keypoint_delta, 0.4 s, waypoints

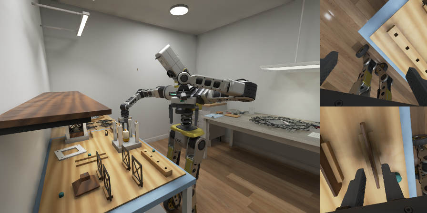R -317 426 1263, 0 100 0, 83 0 55, 27. L 110 194 680, 0 100 0, -92 0 38, 110. Base. Camera 486, 0 17 99, 100 1 0

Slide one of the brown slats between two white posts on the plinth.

R500511500 L500500500 B500500500
